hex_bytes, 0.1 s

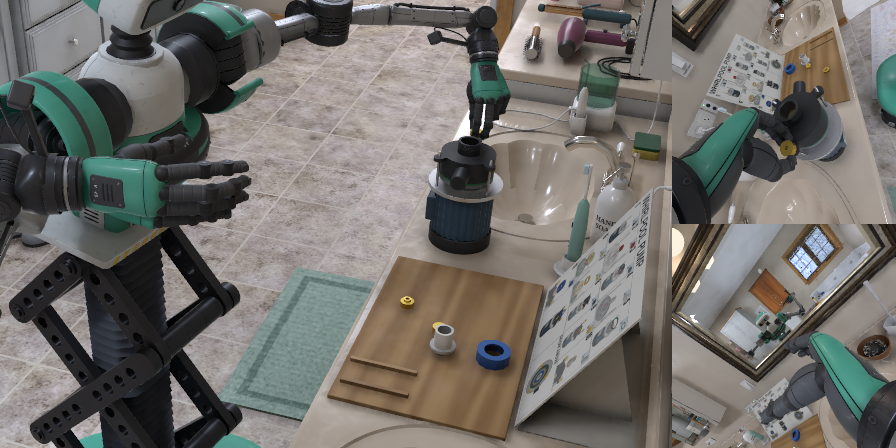R -127 493 962, 74 4 67, 67 -6 -74, 96, tips 15 -12 123, 21 106 124, 4 106 125, -13 107 122, -28 104 102. L 325 850 1829, -1 100 1, -15 -1 99, 22, tips 17 -30 124, 25 -66 126, 7 -67 126, -10 -42 56, -22 -42 51. Base. Camera 1077, 2 51 86, 100 -4 0

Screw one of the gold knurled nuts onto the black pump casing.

8008008008008008000008008008008008008008008008008008008008008008008077F08067FE80858DAFE7F98158007FB7E67FF8007EA80080380681B7F980181C800800800
